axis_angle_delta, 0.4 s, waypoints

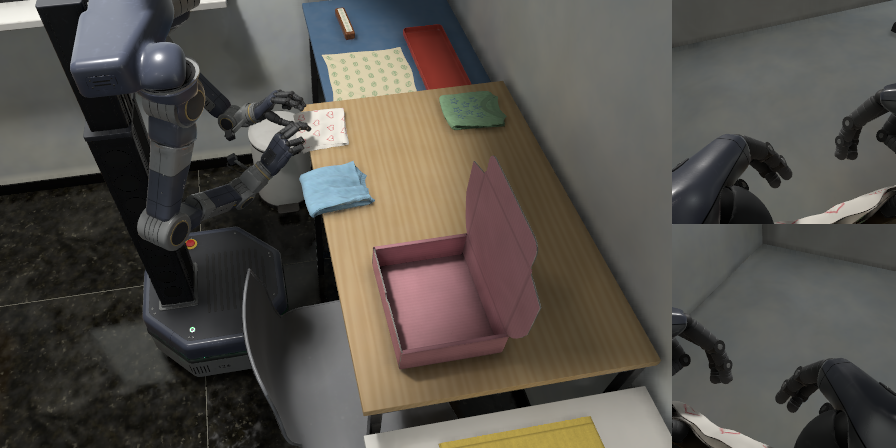R 358 -4 883, 86 47 -18, 21 0 98, 51, tips 15 14 124, 24 80 125, 6 80 125, -10 40 66, -22 39 60. L 357 88 882, 87 -47 -18, -21 0 -98, 52, tips 15 -14 124, 23 -80 125, 6 -81 125, -10 -40 66, -21 -39 60. Base. Camera 257 -1221 1996, 10 62 -78, 99 -17 -1

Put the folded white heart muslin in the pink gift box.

right position: -0.1 0.1 -0.3; gripper: 3.6; thumb: 0.0 0.8 0.0; index: 0.0 -0.9 0.0; middle: 0.0 -0.9 0.0; ring: 0.0 0.0 0.1; little: 0.0 0.0 0.0
left position: -0.1 0.0 -0.3; gripper: 3.7; thumb: 0.0 -0.7 0.0; index: 0.0 0.9 0.0; middle: 0.0 0.9 0.0; ring: 0.0 0.0 0.0; little: 0.0 0.0 0.0
base: 0.0 0.0 0.0
